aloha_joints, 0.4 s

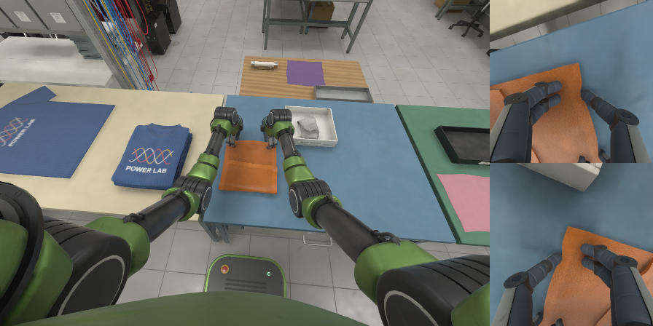R joints -14 35 58 8 -57 167, 710 -56 819, -5 -3 -100, -90 -42 6, 28, tips 0 -23 145, 12 22 147, -12 22 147. L joints -9 32 64 8 -59 167, 704 114 818, -5 2 -100, 94 -34 -6, 29, tips 0 23 145, 12 -23 146, -12 -22 146. Torso joints 610. Base. Camera 103 7 1601, 52 5 -85, 9 -100 0
[-0.154, 0.553, 1.110, 0.133, -1.033, 2.915, 0.23, 0.000, 0.023, 0.145, 0.012, -0.023, 0.146, -0.012, -0.022, 0.146, -0.241, 0.615, 1.005, 0.135, -0.990, 2.907, 0.22, 0.000, -0.023, 0.145, 0.012, 0.022, 0.147, -0.012, 0.022, 0.147, 0.610, 0.000, 0.000, 0.000]

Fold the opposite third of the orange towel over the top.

[-0.151, 0.532, 1.136, 0.135, -1.040, 2.913, 0.13, 0.000, 0.017, 0.145, 0.012, -0.017, 0.146, -0.012, -0.016, 0.146, -0.238, 0.593, 1.035, 0.137, -0.998, 2.905, 0.11, 0.000, -0.015, 0.145, 0.012, 0.014, 0.147, -0.012, 0.014, 0.147, 0.610, 0.000, 0.000, 0.000]
